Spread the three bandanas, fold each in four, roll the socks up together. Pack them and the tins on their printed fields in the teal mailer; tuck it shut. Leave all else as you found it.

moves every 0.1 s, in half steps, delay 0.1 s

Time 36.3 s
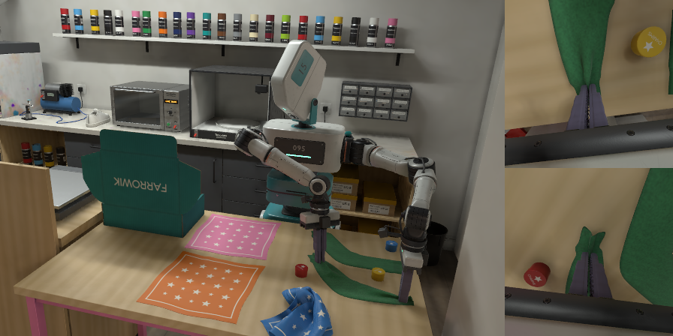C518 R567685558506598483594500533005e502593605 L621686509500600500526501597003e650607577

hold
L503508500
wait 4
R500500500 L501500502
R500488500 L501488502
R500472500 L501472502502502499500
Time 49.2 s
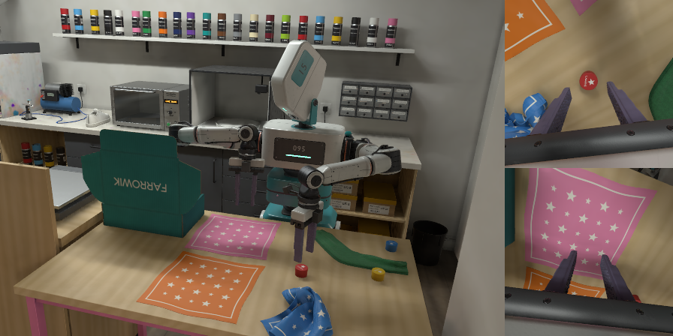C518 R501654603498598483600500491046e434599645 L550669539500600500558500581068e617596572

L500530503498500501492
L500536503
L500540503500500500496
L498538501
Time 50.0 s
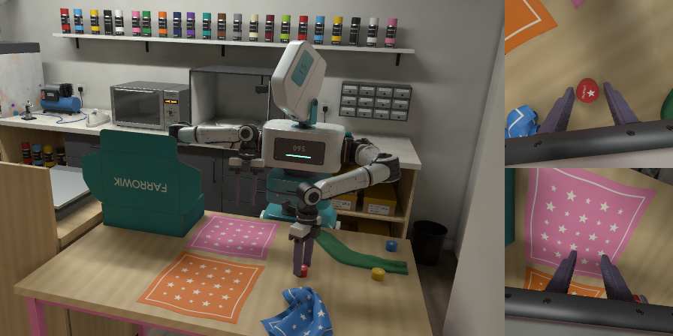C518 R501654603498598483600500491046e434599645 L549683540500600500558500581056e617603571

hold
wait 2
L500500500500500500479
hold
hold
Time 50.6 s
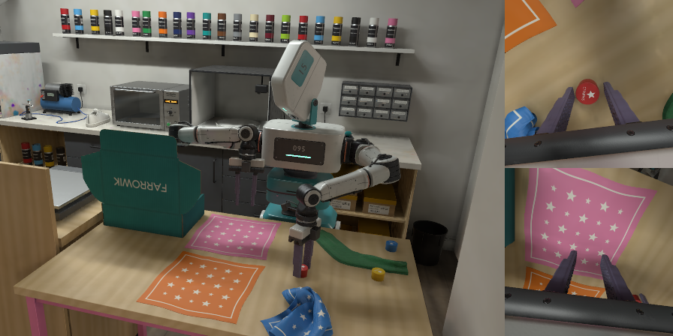C518 R501654603498598483600500491046e434599645 L549684540500600500558500581056e617603571

hold
hold
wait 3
L500492500
L500480500
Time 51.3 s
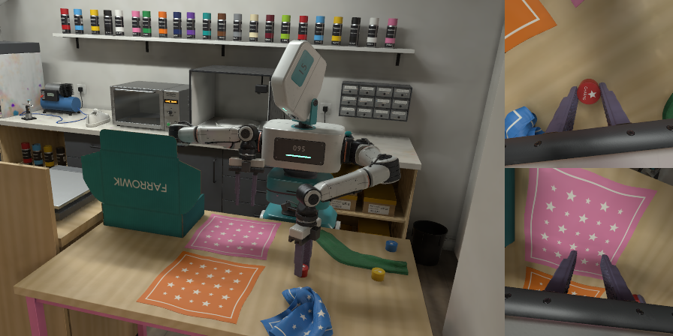C518 R501654603498598483600500491046e434599645 L549684540500600500558500581040e617603571

L503466500
L506458505
L517458512
L530464520501502502500
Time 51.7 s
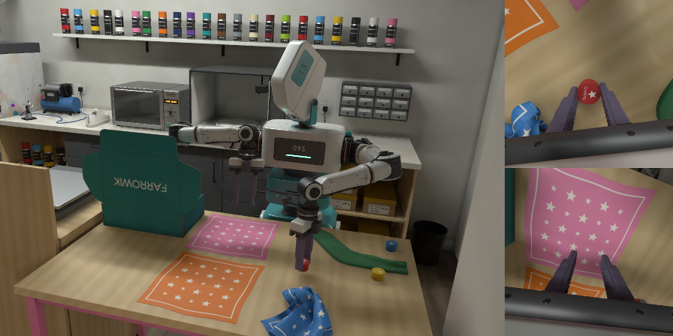C518 R501654603498598483600500491046e434599645 L550678541500600500558500581040e618600571

L547474532501504502500e557474509
L563484543502506499500
L572492548502506499500
L576498550502506499500
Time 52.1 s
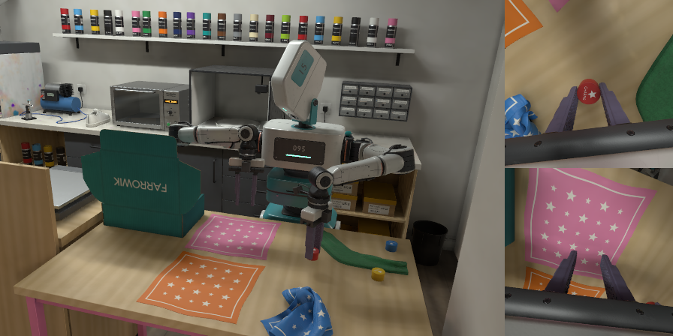C518 R501654603499598483600500491046e434599645 L560672547499600499560501580040e631595573

L577500552502506499500
L579500553502506499500
L581502554502506499500
L583502555502506499500
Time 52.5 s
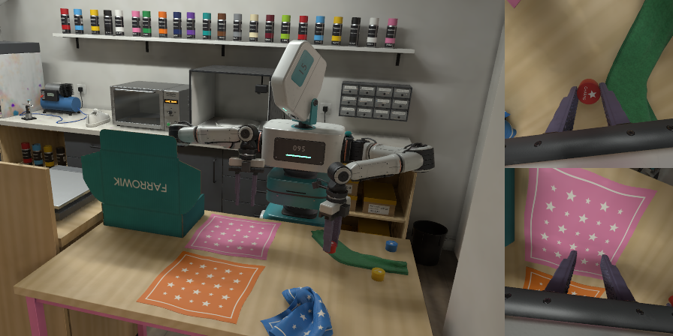C518 R501654603499598483600500491046e434599645 L577671559499600499564501577040e649595579

L581500554502506499500
L580500555502506499500
L580502555502506499500e573514562
L580502552502506499500
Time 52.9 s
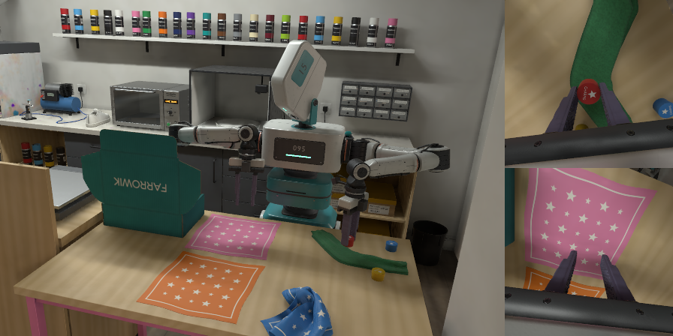C518 R501654603499598483600500491046e434599645 L595671571499600499568501574040e668598590

L572504548502504499500
L562508541502504499500
L547516529
L531526521500502497500
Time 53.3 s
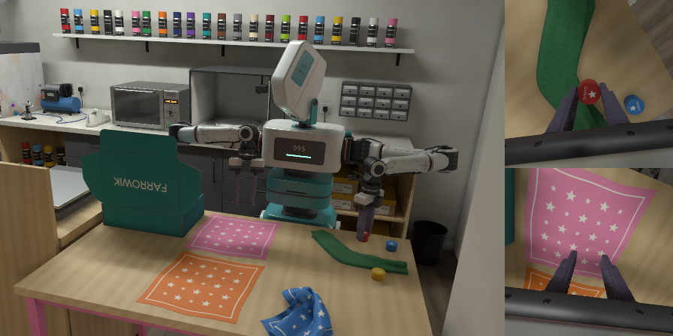C518 R501654603499598483600500491046e434599645 L611672581499600500570501571040e683604606

L517532512
L506532505
L503532500
L502530499
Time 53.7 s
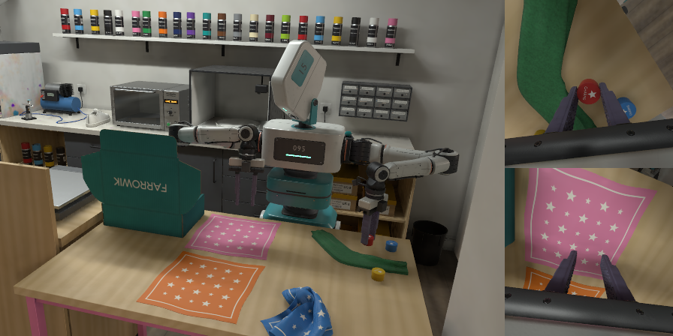C518 R501654603499598483600500491046e434599645 L615679584500600500571500570040e686607610

L499522498
L500514500
L500508500
hold
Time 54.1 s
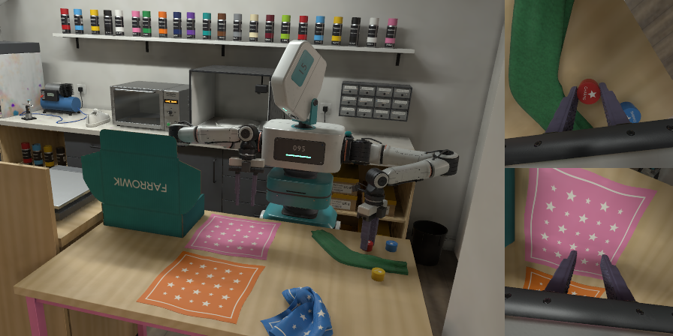C518 R501654603498598483600500491046e434599645 L615684584500600500571500570040e685608610

hold
L500500500500502500518
hold
hold
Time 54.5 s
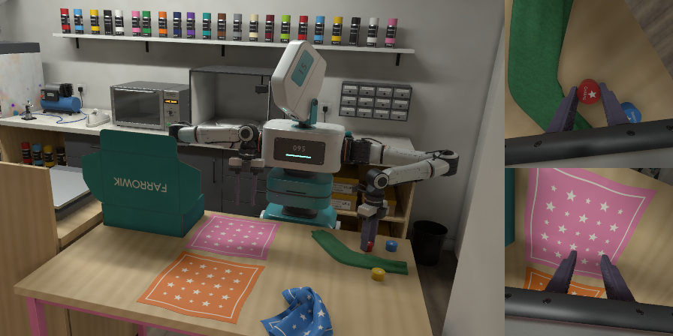C518 R501654603498598483600500491046e434599645 L615684584500600500572500570040e686608610

hold
hold
hold
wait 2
R499500496499506498500 L500494500
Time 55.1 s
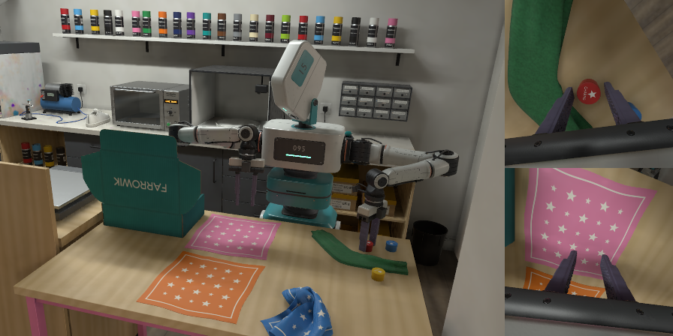C518 R501654603498598483600500491046e434599645 L615684584500600500572500570058e686608610

R500498490498512497500 L500488500
R502496486499518496500 L500480500
R501494482498522494500 L500474500
R500494477497528492500 L500468500
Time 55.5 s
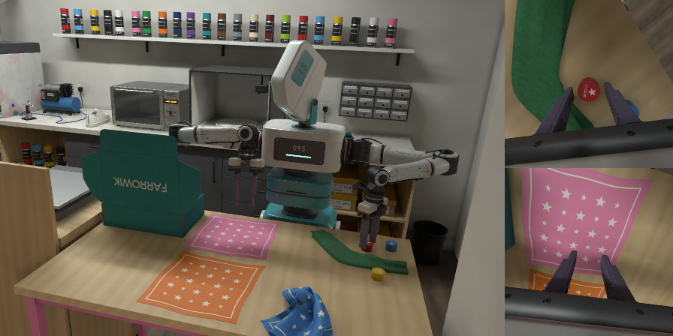C518 R501653601499598482598497481046e434599644 L615681584500600500572500570058e686608610

R501492474496530491500 L500466500
R501492474497532492500 L500464500
R501494474497532492500 L500464500503498500500
R501494474496532491500 L499462498
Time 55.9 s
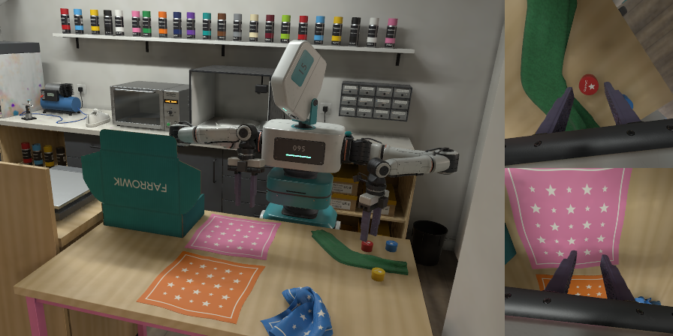C518 R501652595500598479590491458046e435599643 L615673584500600500572500570058e686607611

R499492473496534491500 L500462500500500500500
R501492472496532491500 L500464500
R501492472496532491500e503490498 L500466500
R501494472496532491500 L499466496500502500500e495482496
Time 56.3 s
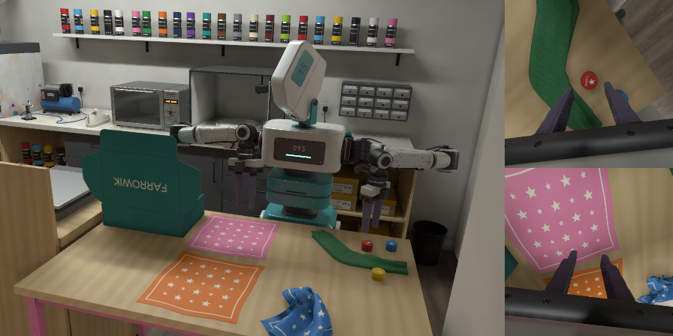C518 R501650589502597476576483438046e436599642 L615665584500600500571500570058e686605611

R503494470496532491500 L497468492499506498500
R504496466494530489500 L496472488499510498500
R505498461492530486500 L495478484498514497500
R507500460492530486500 L491480479496518498500
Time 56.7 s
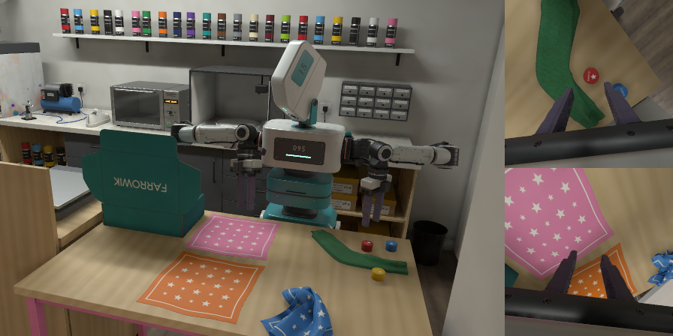C518 R502649582503596472557475422046e437598640 L615658582500600499575500566058e684602609

R507500457492530486500 L492482476494520499500
R509500456491528484500 L492484476496520498500
R507500457491528484497 L491484474495520496500
R507500457492530486500 L491484474493522498500
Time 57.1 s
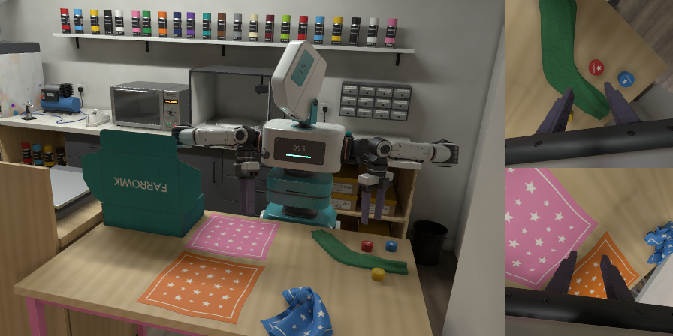C518 R504649572507593465535465413046e438599638 L613654577501600496584501554058e682599606

R509500456489530486500 L491484474493522498500
R509500456489530486500 L491486474496522498500
R507500457491528484500 L491484474496522498500
R507500457492528486500 L491484474493520498500
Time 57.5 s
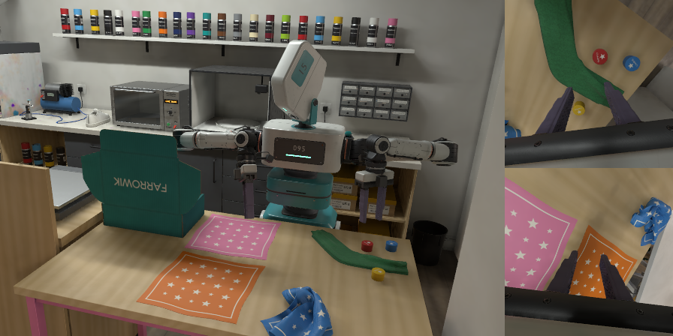C518 R505649562508590457510456411043e440601635 L611651571502600492592501539058e679597603

R507498457490530487500 L491484474493520498500
R507500457489530486500 L491484474496522498500
R506500455491530484497 L489484473496522498500
R505502454491528484500 L488486474493522498500
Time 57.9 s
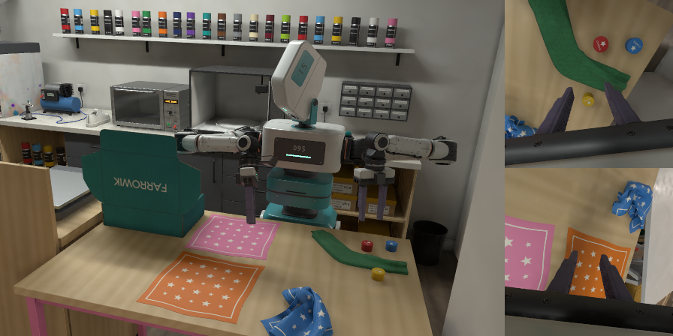C518 R507649553507586449485450415043e442603632 L608647566502599487597501523058e677595600

R508502454491528484500 L488486474493522498500
R508508454492526483500 L488488474494522499500
R510514450493524480500 L487492473493522500500
R511518446490524477500e512520486 L485496471493522500500e495492496
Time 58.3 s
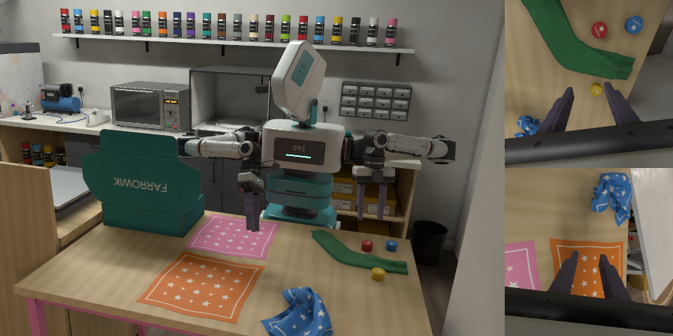C518 R508650542506582443461449423040e446605628 L606644560500598483600501506058e674593598

R512522443491524474497 L483498471494522502500
R512524443491522474500 L481498469494524502500
R512526443492520476500 L481502469494524502500
R512526443492520476500 L481500469494522502500
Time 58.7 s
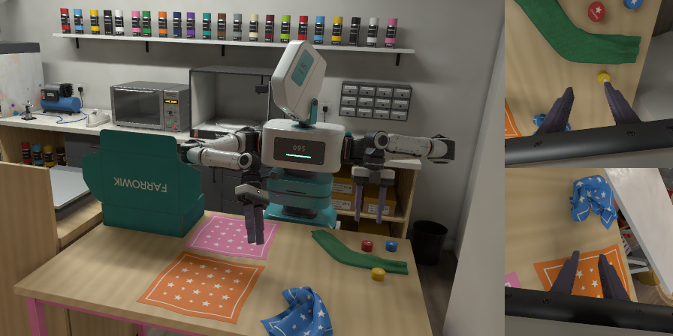C518 R511655530510577436439454435037e449611624 L602644553496598479599502488058e673592596

R512524443491520474497 L481500472492522503500
R512524443491520474500 L483500471492524503500
R512524443491522474500 L481500469494524502500
R512526443491522474500 L481500469494522502500
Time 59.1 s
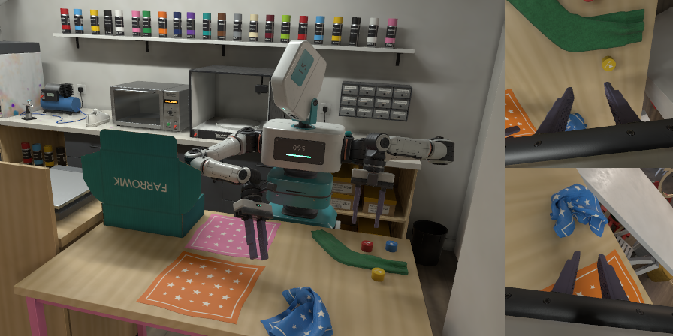C518 R514661517514570430422464448034e453619621 L598644547490596475595503470058e672593595

R509526443491520474497 L480500470493522500500
R509524443491520474500 L481500472491522502500
R510524444492522473500 L481500472492524503500
R512524443492522473500 L483498471494524502500
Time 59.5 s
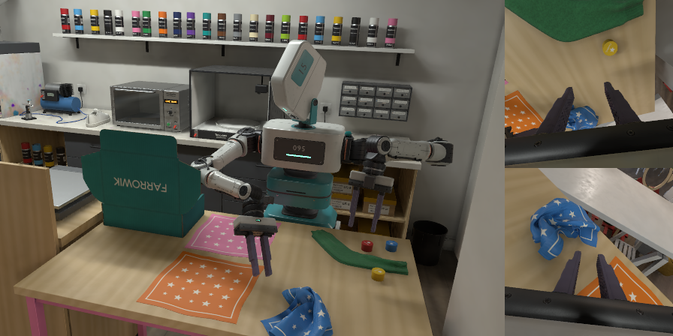C518 R516667504516563424409479464031e460627617 L593644540484595473589502454058e670594593

R510524444491520474500 L481500472494522502500
R508522448491518479500 L483500475494520502500
R507518457494516482497 L486500478494518502500
R506512468495512486500 L489500483497512502500
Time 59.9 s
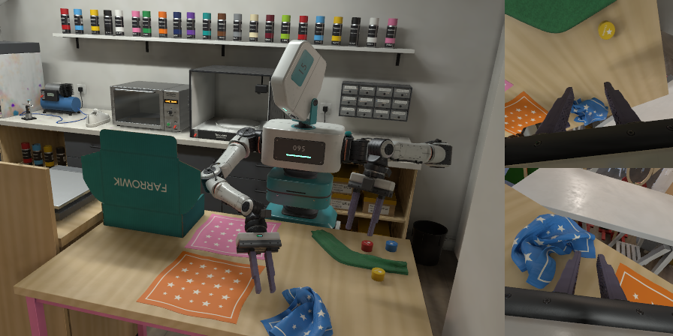C518 R518672492515556418402494479031e470633614 L589644534478593472580501440058e668595591

R503508478496508491500 L491500489498508501500e497494500
R501504489498506494500
R500502497499502498500
hold
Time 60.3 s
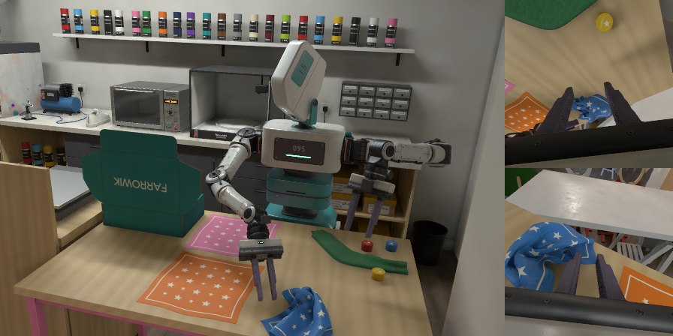C518 R519674488514553416401501484028e476636612 L588644532476593472576501435058e667594590

hold
R500500500
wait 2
R501502494
R501504489
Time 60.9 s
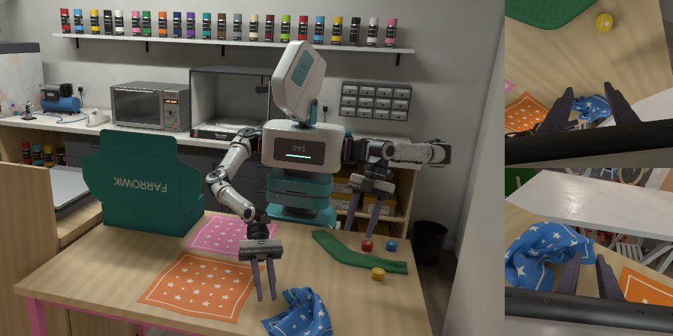C518 R518674488513553416401500484028e476636612 L588644532476593472576501436058e667594590

R504508482
R507514477
R507518472
R507520472
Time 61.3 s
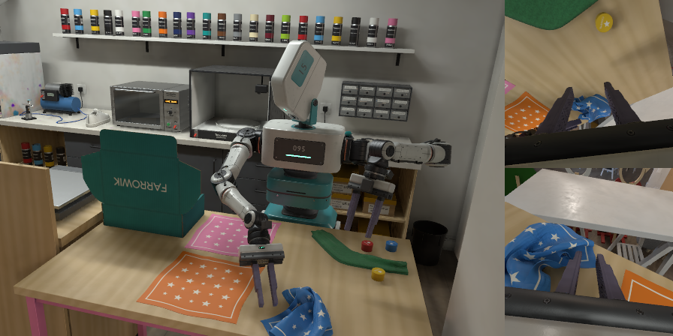C518 R519676484514553416401500484028e481635610 L588644532476593472577501436058e667594590

R503522478
R502522483
R500518487
R501512492
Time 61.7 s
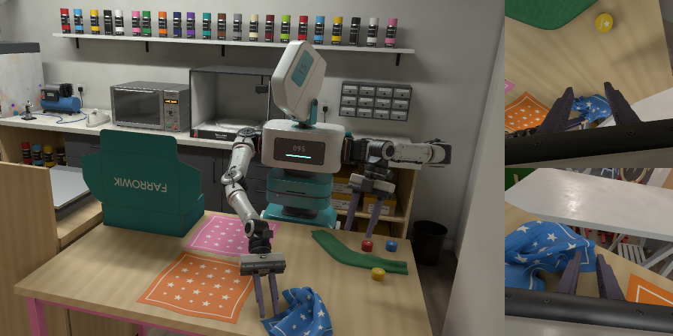C518 R520681479514553416401500484028e491634608 L588644532476593472576501436058e667594590

R500506497
hold
hold
hold
R500504500
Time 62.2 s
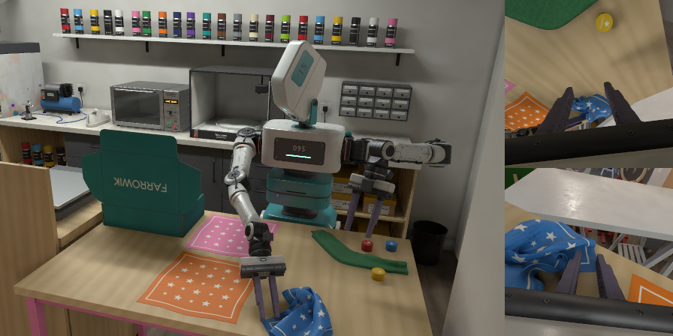C518 R520682479514553416401500484028e494634607 L588644532476593472576501436058e667594590

R500506500
R500506500
R500504500500498500492
hold
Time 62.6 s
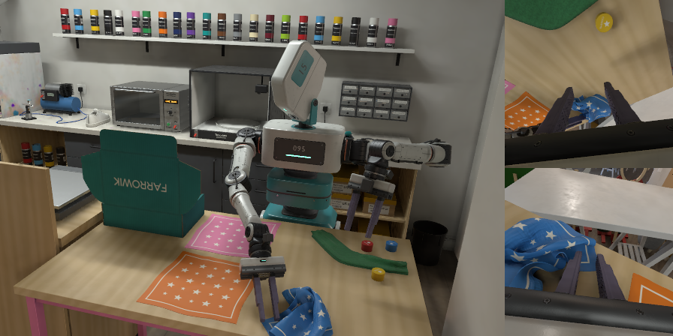C518 R520683479513553416401500484028e494635607 L588644532476593472576501436058e667594590

R500504500
R500506500
R500506500
hold
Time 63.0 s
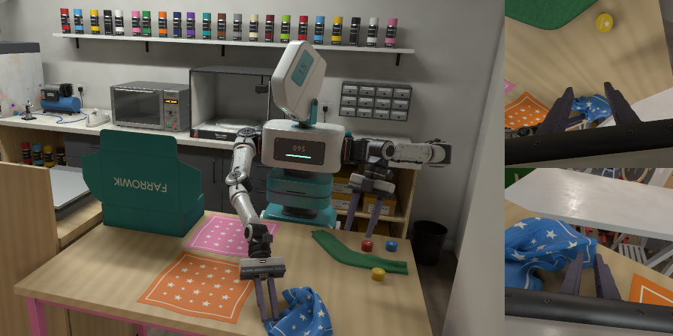C518 R520684478514552416401500483020e495635607 L588644532476593472576501436058e667594590

R498508501502502499493
hold
hold
hold
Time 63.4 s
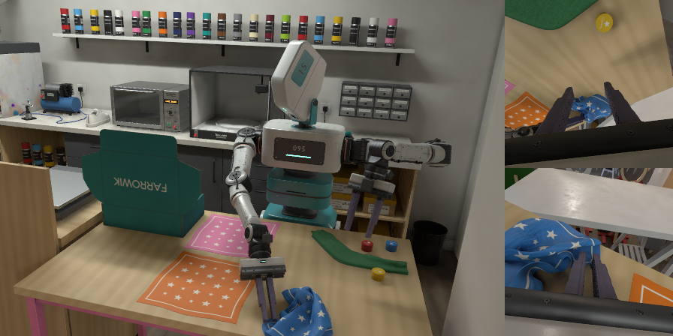C518 R520684478514552416401500484013e495635607 L588644532476593472576501436058e667594590

R498510501503500500494
R498510501503500500494
R498510501503500500495
hold
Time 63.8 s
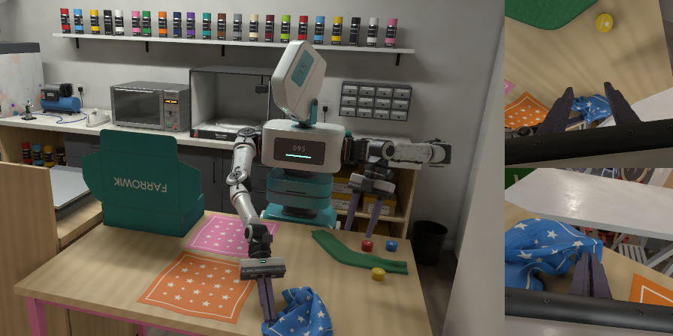C518 R520684478514552416401500484004e495635607 L588644532476593472576501436058e667594590

hold
hold
hold
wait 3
R500506503 L502500499500496503500
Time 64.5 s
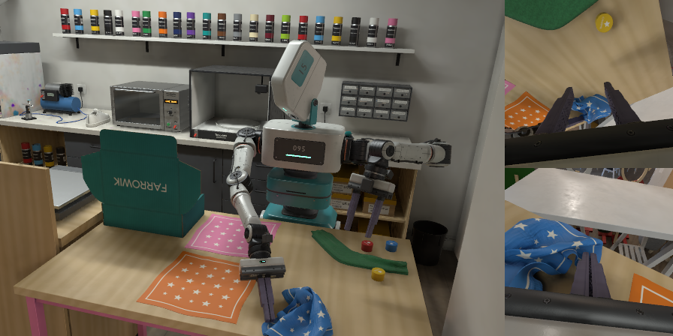C518 R520684478514552416401500483002e496634607 L588644532476593472576501436058e667594590

R499500506 L504500499502490506500
R502490509 L508498501504484509500
R500480510 L508496504506480511500
R503472510 L509496506505476514500
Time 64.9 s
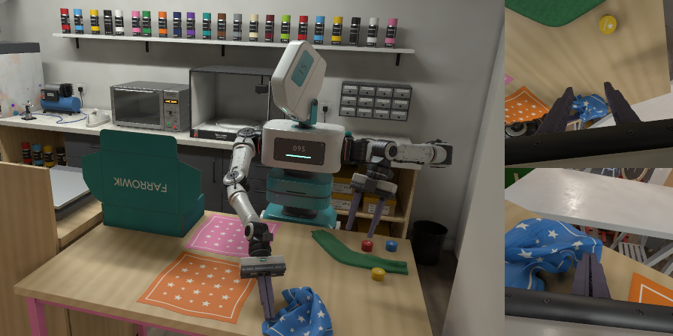C518 R521682480514553417401500484002e493635607 L589644532474592472582506443058e669595592

R501472512 L511498504507472515500
R501472512 L512498503507470515500
R503470510 L512496503508470517500
R503468510 L512496506508470517500
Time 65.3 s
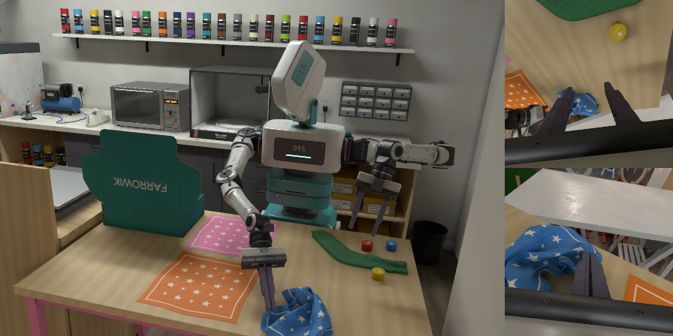C518 R521676482514553417401500484002e486634608 L592643533470590470591518462058e673597595

R503470510 L514496505508470517500
R503470510 L514496505507470515500
R501468512 L511496504508470517500
R505466514 L511496504508472517500
